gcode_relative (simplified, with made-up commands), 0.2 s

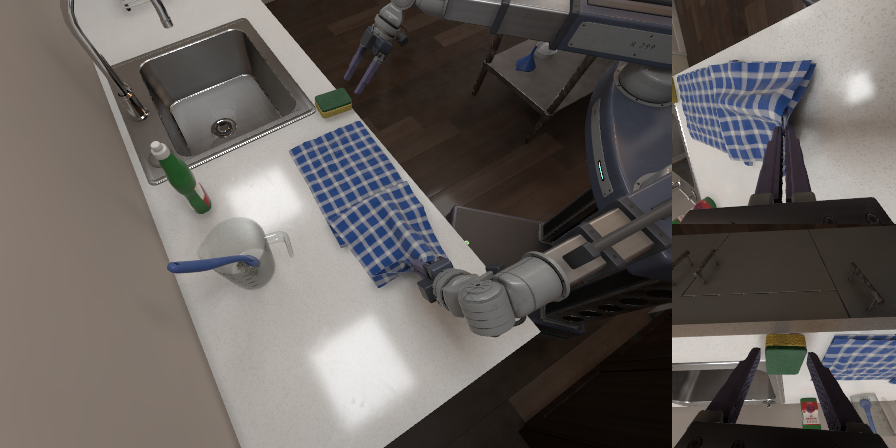R 761 -116 968, 42 41 -81, -63 78 8, 60. L 507 386 963, 30 -47 -83, -57 61 -55, 3. Camera 604 637 1623, 13 -42 -90, -97 -25 -2

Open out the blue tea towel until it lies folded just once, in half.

T2 G91 G1 X-26.0 Y29.9 Z-2.7 A1.1 B0.7 C0.0 S3.3
